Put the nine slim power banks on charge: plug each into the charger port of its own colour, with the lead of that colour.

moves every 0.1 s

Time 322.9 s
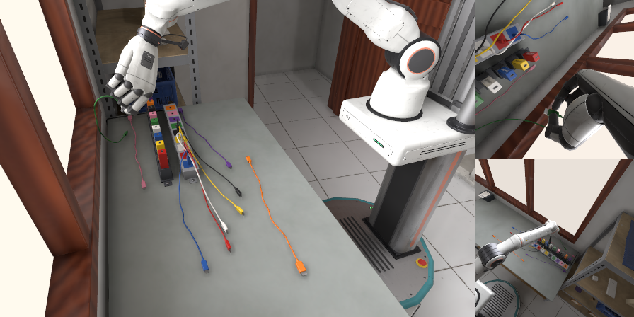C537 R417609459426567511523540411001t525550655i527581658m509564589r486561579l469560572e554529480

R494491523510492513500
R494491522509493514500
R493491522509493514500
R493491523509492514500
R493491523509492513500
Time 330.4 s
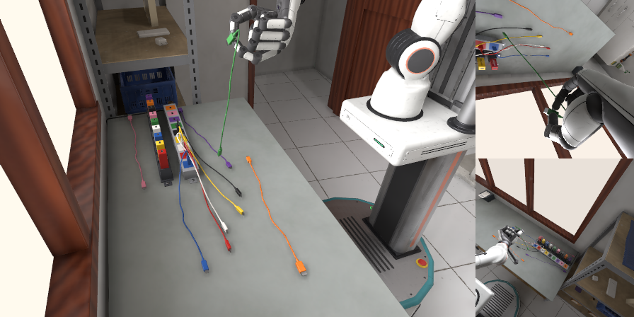C537 R497560443406507467529566430001t526550655i527581658m509564589r486561579l469560572e646494479

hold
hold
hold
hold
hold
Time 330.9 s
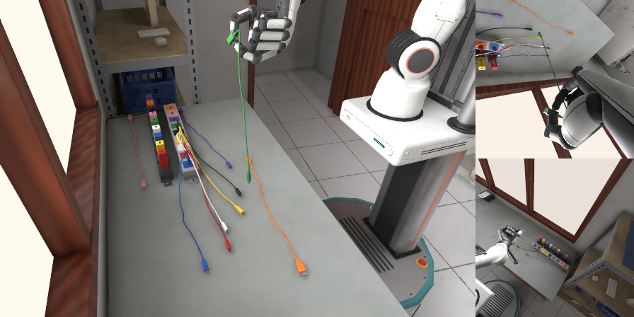C537 R497560443406507467529566430001t526550655i527581658m509564589r486561579l469560572e646494479

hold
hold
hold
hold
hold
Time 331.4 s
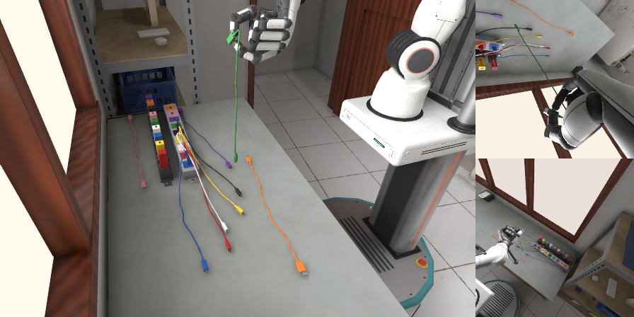C537 R497560443406507467529566430001t526550655i527581658m509564589r486561579l469560572e646494479

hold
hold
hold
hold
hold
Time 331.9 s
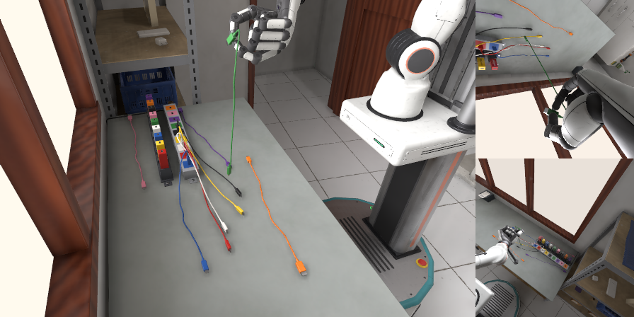C537 R497560443406507467529566430001t526550655i527581658m509564589r486561579l469560572e646494479

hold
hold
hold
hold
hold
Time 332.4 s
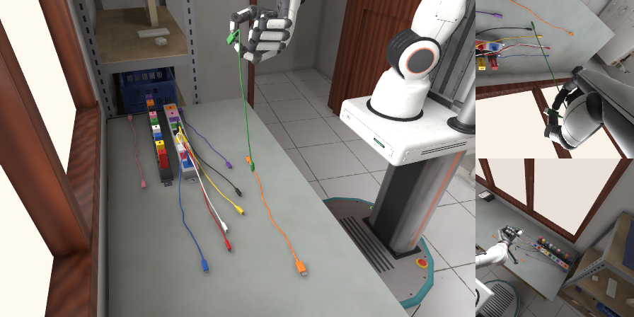C537 R497560443406507467529566430001t526550655i527581658m509564589r486561579l469560572e646494479

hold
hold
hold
Rt501515492
hold
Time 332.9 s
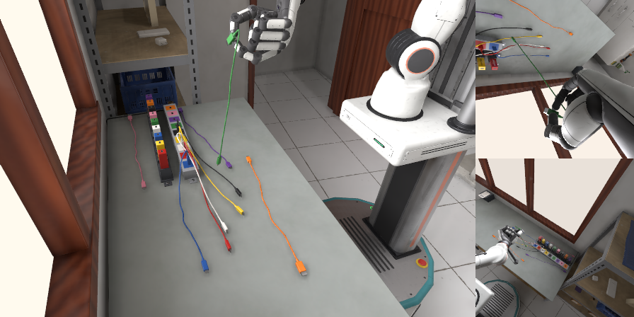C537 R497560443406507467529566430001t526550655i527581658m509564589r486561579l469560572e646494479

hold
hold
hold
hold
hold
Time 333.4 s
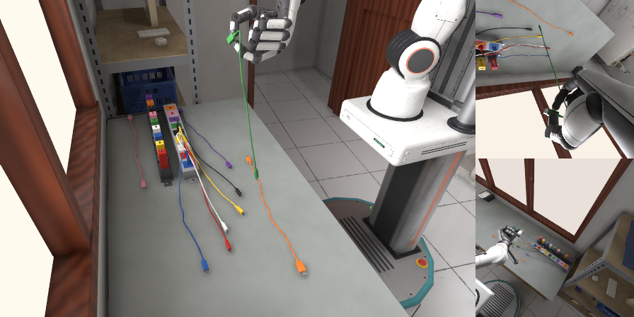C537 R497560443406507467529566430001t525550655i527581658m509564589r486561579l469560572e646494479

hold
hold
hold
hold
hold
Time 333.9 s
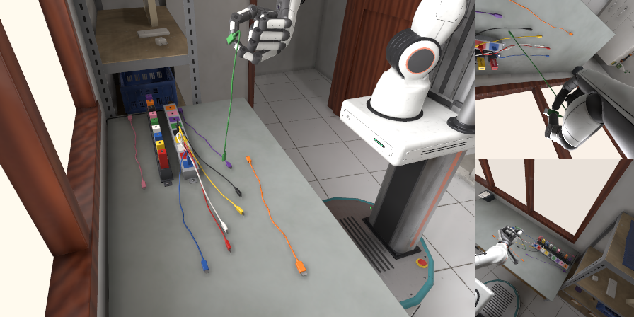C537 R497560443406507467529566430001t525550655i527581658m509564589r486561579l469560572e646494479

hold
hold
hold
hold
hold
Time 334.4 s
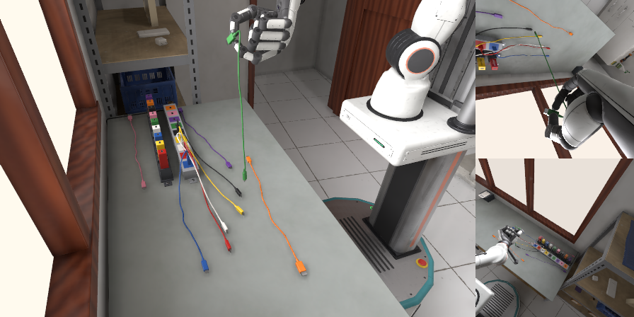C537 R497560443406507467529566430001t525550655i527581658m509564589r486561579l469560572e646494479

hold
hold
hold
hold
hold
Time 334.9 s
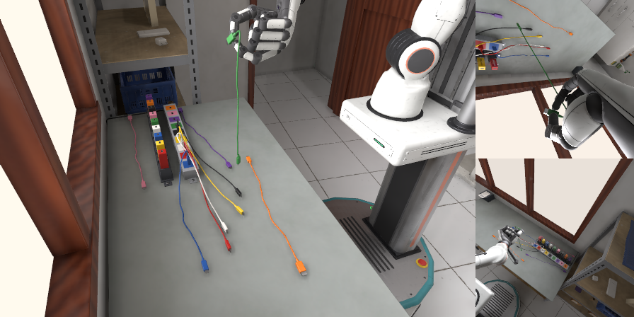C537 R497560443406507467529566430001t525550655i527581658m509564589r486561579l469560572e646494479

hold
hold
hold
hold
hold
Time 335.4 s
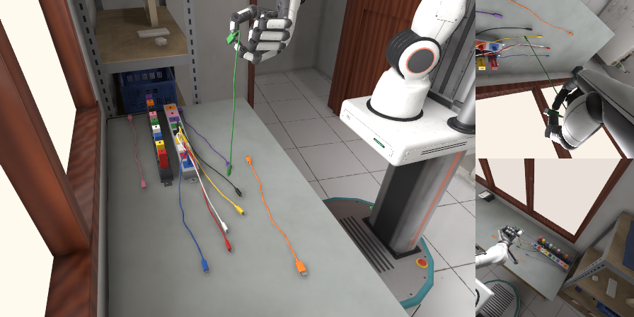C537 R497560443406507467529566430001t525550655i527581658m509564589r486561579l469560572e646494479

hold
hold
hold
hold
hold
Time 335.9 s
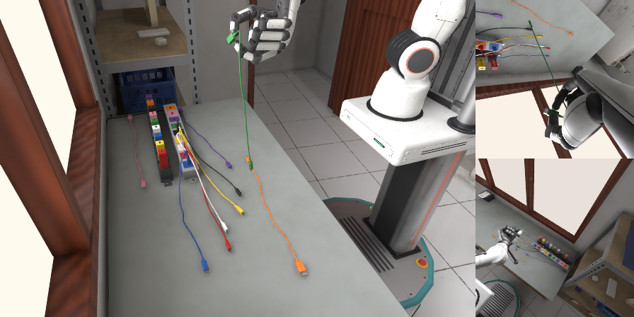C537 R497560443406507467529566430001t525550655i527581658m509564589r486561579l469560572e646494479

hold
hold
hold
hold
Rt503515492i501487492
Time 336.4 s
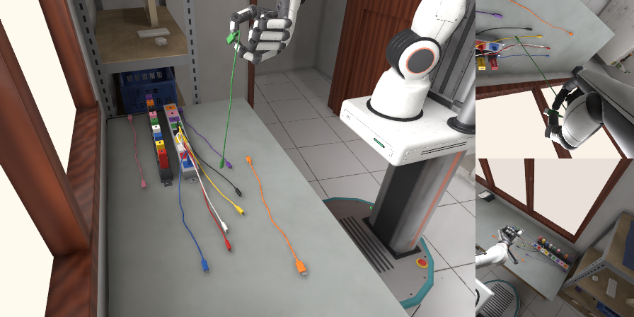C537 R497560443406507467529566430001t525550655i527581658m509564589r486561579l469560572e646494479

R500499501499500502500
R500499501497500506500
R500499500495500511500
R501499500494499514500
R501499501494498515500
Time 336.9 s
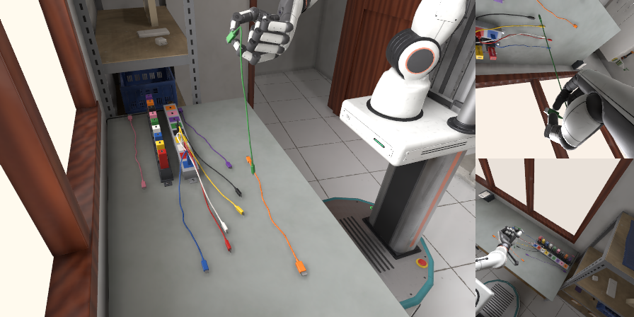C537 R498558443406492467520565426001t526550655i526581657m509564589r486561579l469560572e645493479

R500499502494496516500
R500499502494494517500
R499499501494493517500
R499499501494493517500t500515493i503486492
R500500501493495517500
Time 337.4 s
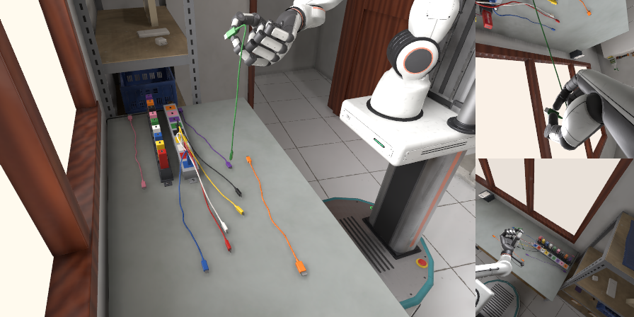C537 R498556443417461460509560421001t526550655i526581657m509564589r486561579l469560572e630492480

R500500501492497517500
R500500500492499517500
R500500500492501517500
R500500499492503518500
R501500499494503514500
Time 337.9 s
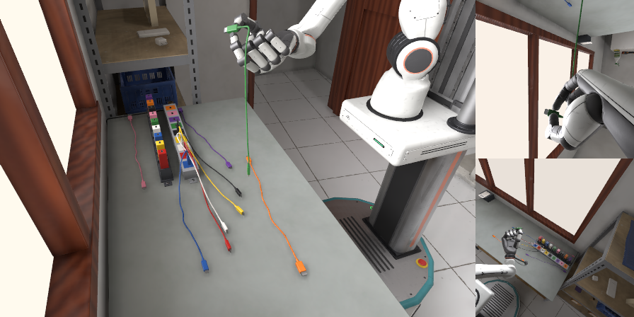C537 R498554444432435467494550414001t524550656i526581657m509564589r486561579l469560572e607494483

hold
R502500500500499498500
R501500500503497490500
R501499500506496485500
R502499500508497483500
